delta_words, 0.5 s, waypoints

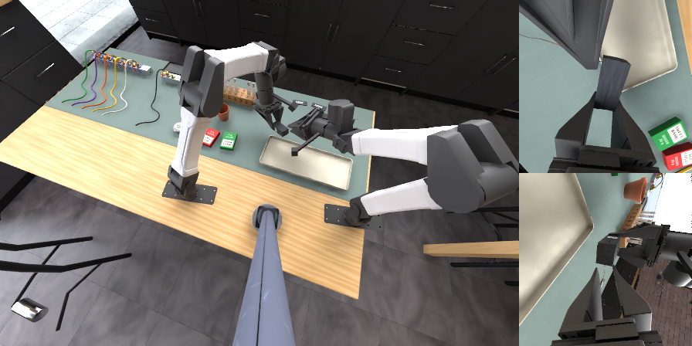R 124 539 433, -52 48 70, -50 -84 21, 24. L 66 557 464, 16 97 -21, -81 1 -58, 30. Camera 622, 0 91 41, 100 0 0

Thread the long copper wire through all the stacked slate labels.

R right 28 up 4 away 34 tipaway 0 L right 0 close 4
